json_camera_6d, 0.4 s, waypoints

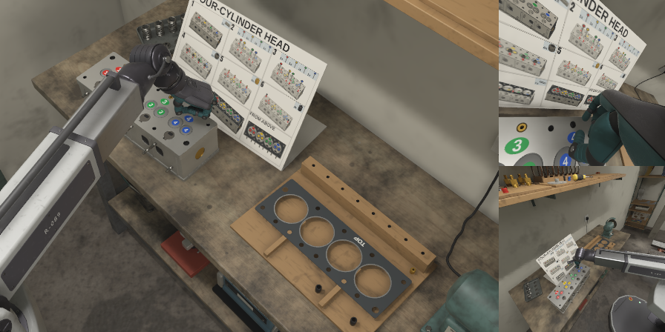R -135 -128 1505, -15 60 79, 96 -10 25, 5, tips 18 31 104, 18 66 105, 7 36 87, -9 31 78, -18 32 70. Base. Camera 1274, 0 -58 -81
{"arm": {"position": [-0.135, -0.128, 1.505], "rotation": [-0.228, -0.796, 0.560, 0.962, -0.097, 0.253], "gripper": 0.005, "thumb": [0.018, 0.031, 0.104], "index": [0.018, 0.066, 0.105], "middle": [0.007, 0.036, 0.087], "ring": [-0.009, 0.031, 0.078], "little": [-0.018, 0.032, 0.070]}, "base": [0.000, 0.000, 0.000]}

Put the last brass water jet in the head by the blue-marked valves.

{"arm": {"position": [-0.018, -0.052, 1.461], "rotation": [-0.013, -0.818, 0.575, 0.994, 0.055, 0.100], "gripper": 0.005, "thumb": [0.018, 0.031, 0.104], "index": [0.018, 0.065, 0.105], "middle": [0.007, 0.035, 0.086], "ring": [-0.009, 0.031, 0.077], "little": [-0.018, 0.032, 0.070]}, "base": [0.000, 0.000, 0.000]}
